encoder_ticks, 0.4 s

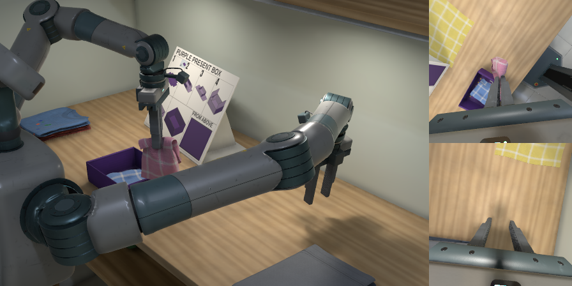R joints 102 25 -106 59 -65 79 -59, 774 -184 887, 1 21 -98, 100 0 1, 50. L joints 128 35 -112 114 -62 80 21, 514 161 994, 0 1 -100, -76 -65 0, 5. Torso joints 568. Base. Camera -379 -1306 1754, 54 73 -41, 80 -60 -3
3208,2331,840,2721,1307,2950,1379,50,3503,2452,772,3345,1344,2961,2285,5,568,0,0,2048

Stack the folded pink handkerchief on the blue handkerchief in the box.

3207,2331,840,2722,1307,2949,1379,50,3539,2539,716,3361,1332,2979,2409,6,569,0,0,2048
